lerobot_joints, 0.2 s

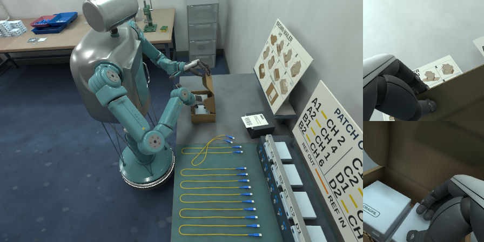R joints 43 34 -62 120 18 -67 74, 457 -38 861, 3 38 -92, 99 10 8, 29, tips 15 25 124, 21 69 125, 4 69 125. L joints 28 30 -55 128 -48 -47 84, 495 30 1026, 78 -44 -44, -50 -1 -87, 0, tips 16 -39 124, 21 -52 126, 4 -50 124. Torso joints 293. Base. Camera 416 -858 1621, -7 68 -73, 100 2 -7
{"right_j1.pos": 43.4, "right_j2.pos": 34.0, "right_j3.pos": -62.4, "right_j4.pos": 119.8, "right_j5.pos": 18.3, "right_j6.pos": -66.8, "right_j7.pos": 73.5, "right_grip.pos": 31, "right_thumb_x.pos": 15.2, "right_thumb_y.pos": 24.9, "right_thumb_z.pos": 124.2, "right_index_x.pos": 21.0, "right_index_y.pos": 69.4, "right_index_z.pos": 125.5, "right_middle_x.pos": 3.9, "right_middle_y.pos": 69.1, "right_middle_z.pos": 124.6, "left_j1.pos": 28.5, "left_j2.pos": 30.1, "left_j3.pos": -55.3, "left_j4.pos": 127.7, "left_j5.pos": -47.6, "left_j6.pos": -47.0, "left_j7.pos": 83.9, "left_grip.pos": 0, "left_thumb_x.pos": 16.0, "left_thumb_y.pos": -38.5, "left_thumb_z.pos": 123.8, "left_index_x.pos": 21.1, "left_index_y.pos": -51.7, "left_index_z.pos": 125.6, "left_middle_x.pos": 3.8, "left_middle_y.pos": -49.6, "left_middle_z.pos": 124.2, "t1.pos": 293.4, "forward.pos": 0.0, "left.pos": 0.0, "turn_left.pos": 0.0}

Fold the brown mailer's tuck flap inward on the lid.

{"right_j1.pos": 43.1, "right_j2.pos": 33.8, "right_j3.pos": -62.6, "right_j4.pos": 119.0, "right_j5.pos": 18.3, "right_j6.pos": -66.6, "right_j7.pos": 73.5, "right_grip.pos": 33, "right_thumb_x.pos": 15.1, "right_thumb_y.pos": 22.7, "right_thumb_z.pos": 124.4, "right_index_x.pos": 21.0, "right_index_y.pos": 70.0, "right_index_z.pos": 125.5, "right_middle_x.pos": 3.6, "right_middle_y.pos": 70.2, "right_middle_z.pos": 126.1, "left_j1.pos": 21.2, "left_j2.pos": 28.5, "left_j3.pos": -54.2, "left_j4.pos": 120.6, "left_j5.pos": -74.9, "left_j6.pos": -39.4, "left_j7.pos": 100.8, "left_grip.pos": 0, "left_thumb_x.pos": 18.2, "left_thumb_y.pos": -66.3, "left_thumb_z.pos": 110.9, "left_index_x.pos": 19.1, "left_index_y.pos": -31.8, "left_index_z.pos": 115.6, "left_middle_x.pos": 4.6, "left_middle_y.pos": -42.1, "left_middle_z.pos": 120.0, "t1.pos": 293.1, "forward.pos": 0.1, "left.pos": -0.1, "turn_left.pos": 0.0}
